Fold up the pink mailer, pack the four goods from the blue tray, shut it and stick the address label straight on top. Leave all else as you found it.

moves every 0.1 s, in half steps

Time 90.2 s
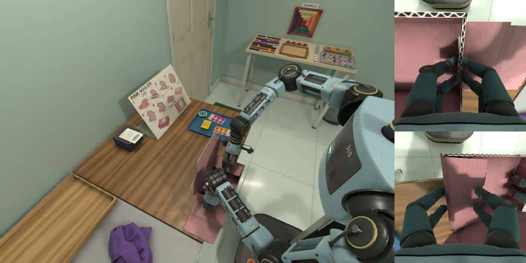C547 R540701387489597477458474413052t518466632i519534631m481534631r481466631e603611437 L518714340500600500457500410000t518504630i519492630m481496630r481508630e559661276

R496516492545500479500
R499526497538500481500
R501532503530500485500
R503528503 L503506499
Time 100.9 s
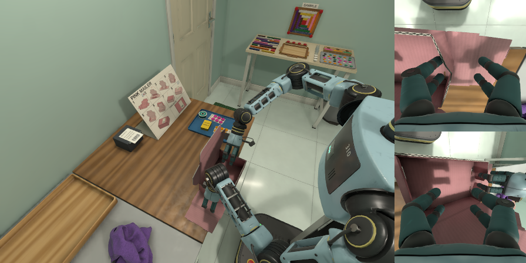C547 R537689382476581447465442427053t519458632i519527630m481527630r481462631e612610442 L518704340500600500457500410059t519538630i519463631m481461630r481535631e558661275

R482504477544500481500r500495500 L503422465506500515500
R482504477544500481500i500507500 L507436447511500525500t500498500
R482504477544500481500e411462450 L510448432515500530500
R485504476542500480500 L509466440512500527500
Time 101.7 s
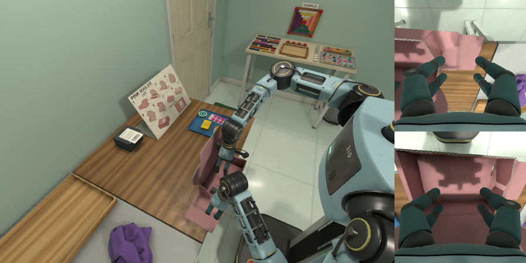C547 R532691376497600491457491410069t519457631i519542631m481543631r481457631e585601425 L518690328481598509457499410052t519534631i519466631m481465631r481535631e562662259

hold
hold
hold
hold
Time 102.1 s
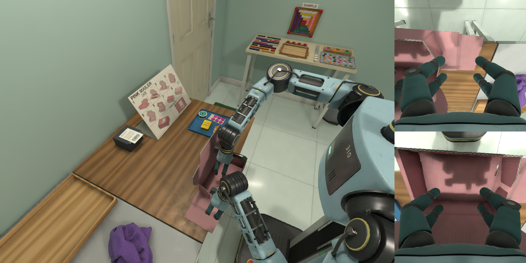C547 R531691375500600499457499410069t519457631i519542631m481543631r481457631e581601420 L519690328481598509457500410052t519534631i519466631m481465631r481535631e563662259

R502500501500500500500
R506502513500502500500 L500500500501500498500t500491500i500509500m500509500r500491500
R520508542500508500500 L501500503504500495500t500488500i500512500m500512500r500488500
R527520564500512500500e529502535 L502500507507500492500t500488500i500512500m500512500r500488500
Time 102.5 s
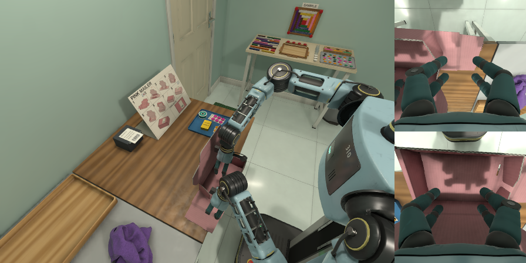C547 R531692377500600499456499410069t519457631i519542631m481543631r481457631e582601422 L518690328482598509457501410039t519527631i519472631m481471631r481529631e563662260

R527542559e525512527 L503502509508500490500t500488500i500512500m500512500r500489500
R518560540e508526507 L503502511508502488500t500488500i500512500m500512500r500489500
R509570518 L501502509506502487500t500495500i500511500m500511500r500489500
R504574506 L501502509508502488500t500495500i500505500m500505500r500496500
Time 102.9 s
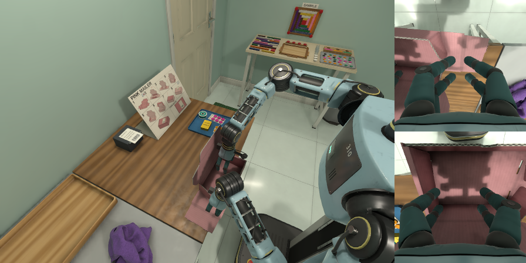C547 R534700385500600499452499412069t519457631i519542631m481543631r481457631e585604425 L519691330489598513456507410012t519514631i519485631m481485631r481516631e563662261

R502574501502502501500 L501502509508500488500i500504500m500504500r500496500
R503568499 L501502509508500488500t500496499i500505498m500505498r500496499
R504552499 L503502509506500487500t500499500i500501500m500502500r500498500e501504517
R503536499 L503502509506502487500r500499500
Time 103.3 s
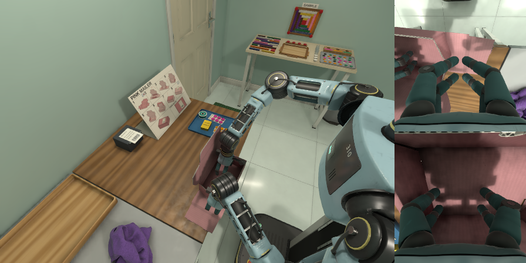C547 R535712385500600500452500413069t519457631i519542631m481543631r481457631e584611422 L519691332496598518457514411004t519510631i519490630m481490630r481511630e562662262

R503526499 L503502509508502488500i500499501
R503518499 L501500509508502488500
R503512497500498500500 L501502509508502488500
R503506497 L501502509508502488500
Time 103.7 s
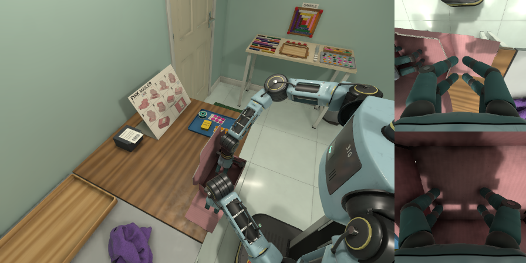C547 R535715385500600500452500412069t519457631i519542631m481542631r481457631e584613421 L519692333503598522457521412006t519511631i519489631m481489631r481512631e562662264

R504506495500496500500 L501502511508502488500
R506506494500494500500m500501500 L501502511506500487500
R507506492i500501500 L501502511506500487500
R509506492500494500500 L501502509506500489500
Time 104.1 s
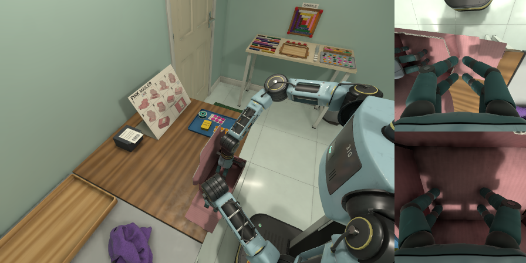C547 R535715384499600500453500412070t519456631i519542631m481542631r481456631e584613421 L519692335510596526459528413006t519511631i519489631m481489631r481512631e562662266

R509506490498494499500r500502500
R509506490499494497500t500502501m500502500 L502500501503500497500
R509506492r500503500
R508508494500496500500
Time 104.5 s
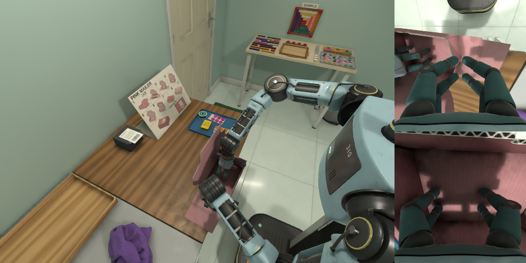C547 R535715383500600500456500410071t518456631i519543631m481543631r481456631e584613421 L519692336513595528459531414006t519511631i519489631m481489631r481512631e562662267

R508510496
R508514496
R506516496t501503500r500500501
Rr500499500
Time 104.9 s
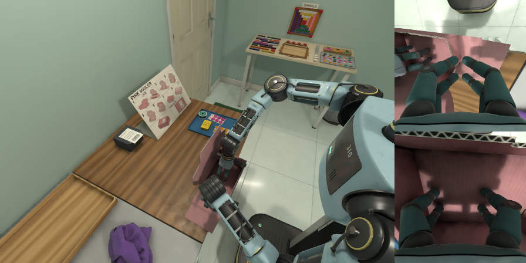C547 R536715383500600500457500410071t518456631i519543631m481543631r481458631e584613420 L519692336513595528459531414006t519511631i519489631m481489631r481512631e562662267

hold
Rt501504501i500500501
R507516498
hold
hold
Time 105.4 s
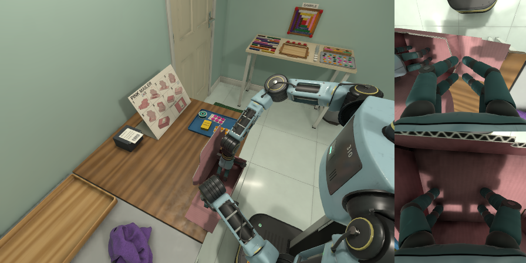C547 R536715383500600500457500410071t518456631i519543631m481543631r481458631e584613420 L519692336513595528459531414006t519511631i519489631m481489631r481512631e562662267

Rt501505500m500501501 L484520511500508500500
L468542521500514500500
Ri500500501m500501501 L470562522
L484568518
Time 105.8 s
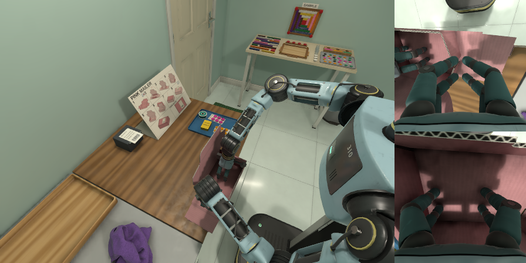C547 R536715383500600500457500410071t519457631i519543631m481543631r481458631e584613421 L516698338515595527455531416006t519511631i519489631m481489631r481512631e559661269

L503556522
L518538535
L527520547
Rr500499501 L533508553
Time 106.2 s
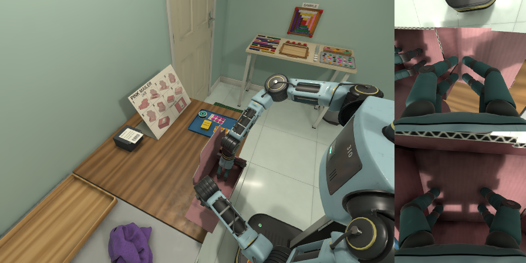C547 R536715383499600500457499410070t519457631i519543631m481543631r481458631e584613421 L517705343515595527454531417006t519511631i519489631m481489631r481512631e560661272

Rt500505501 L539502549
L544500544
R506518496i500499501 L551500536e525510519
Ri500499500e494506492 L556500529e530510512
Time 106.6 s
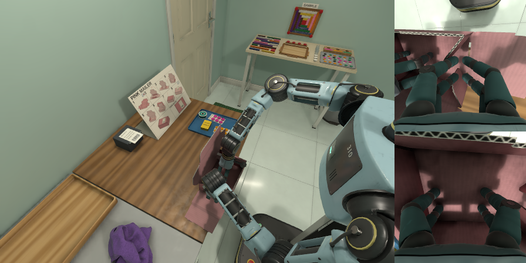C547 R536715383499600500457500410070t519457631i519543631m481543632r481457631e584613421 L524706351515595527454531417005t519511631i519489631m481490631r481512631e562662276

L556500516e533512502
Rm500501499r500499500 L553500507
L538502500
Li500499500
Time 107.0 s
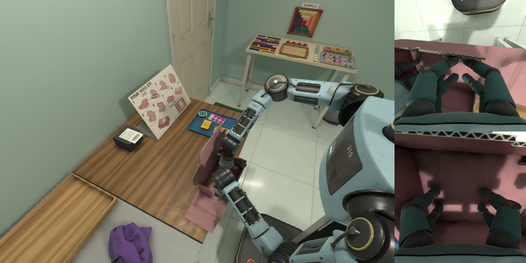C547 R536715383500600500457500410070t519457631i519543631m481543631r481457631e583612420 L532706353514595527454531417005t519511631i519490631m481490631r481512631e567664276

hold
Rt500506500 L500494500
L482464496
Rm500500501 L459432491i500497500
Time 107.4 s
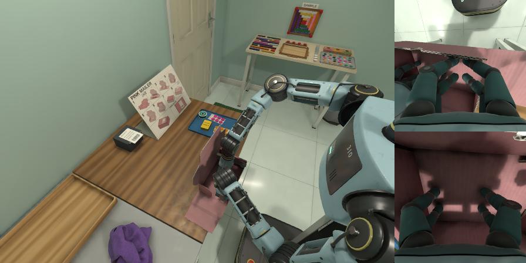C547 R536715383500600500457500410070t519457631i519543631m481543631r481457631e583612420 L533704353515595527454531417005t519511631i519490631m481490631r481512631e567664276

Ri500499501 L433430474503500505500i500498500
L416448455505498510500i500499500
L409482443506496513500i500501500
L414508442508494513500
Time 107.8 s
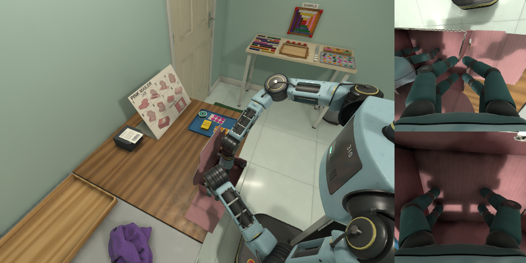C547 R536715383499600500457500410070t519457631i519543631m481543631r481457631e583612420 L520695347511595529454531417007t519511631i519488631m481490631r481512631e561662273

Rt500506500 L440536457505496510500
L469556479
Rr500499500 L496558505e516506503
L513548523
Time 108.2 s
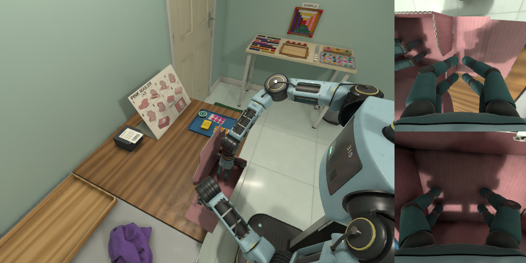C547 R536715383499600500457500410069t519458631i519543631m481543631r481457631e583612420 L513702342506595532454531417006t519511631i519489631m481490631r481512631e560662269

Ri500499501 L522530541
L525514551
L523506558
L518500561
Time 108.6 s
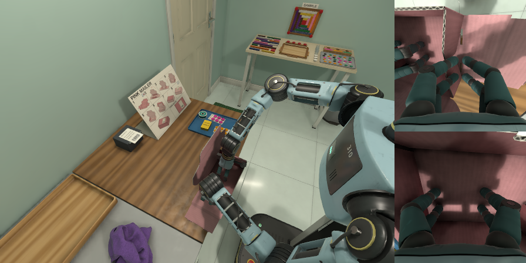C547 R536715383499600500457499410069t519458631i519543631m481543631r481457631e583612420 L516706350506595532454531417006t519511631i519489631m481490631r481512631e562663274

Rt499505501 L507500561m500499500
L495500559
L484498556
L478498547
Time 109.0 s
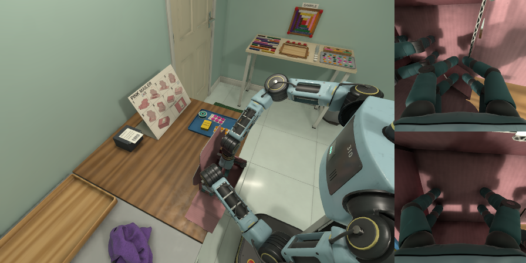C547 R536715383500600500457500410069t518458631i519543631m481543631r481457631e583612420 L516706360506595531454531417006t519511631i519489631m481490631r481512631e560661282

Rt500504501 L483498532
Rr500500501
Ri500499500
Rr500501500 L501494498m500497501
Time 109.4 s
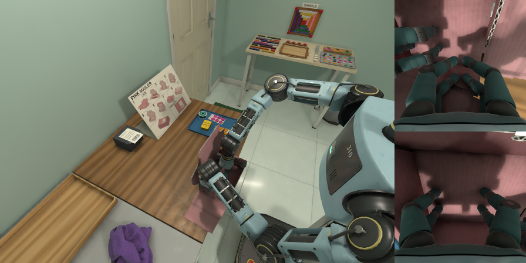C547 R536715383500600500457500410069t518458631i519542631m481543631r481456631e583612420 L514706363506595531454531417006t519511631i519489631m481491630r481512631e558659286

Rm500500499 L506462481
Rt500504500 L508432458503500499500
L493428426506502494500
Rr500501500 L469446401511504485500e492504441
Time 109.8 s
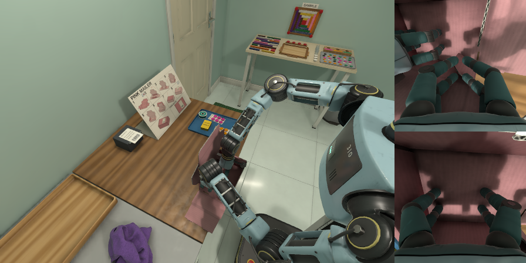C547 R536715383500600500457500410069t518458631i519543631m481543630r481457631e583612420 L515698358506594533454532417006t519511631i519489631m481488631r481512631e558660281

Ri500499500 L450470384513504479500m500501500e484498440
L436484382516506476500e476492446
Ri500499501m500500501 L424500393516506478500
Rr500502500 L414514415513504481500
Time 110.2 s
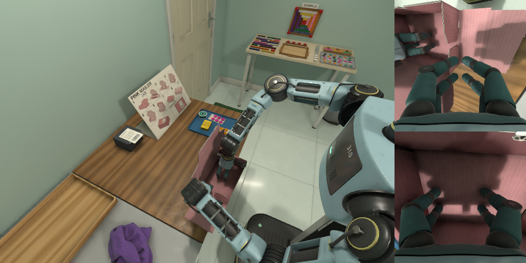C547 R536715383500600500457500410069t518458631i519543631m481543630r481456631e583612420 L506694340518590541456544422006t519511631i519489631m481489631r481511631e555660272

Rt501503500 L407530450509502486500
L404542485
L403550508
Rt500503501i500500501m500501501 L408550518
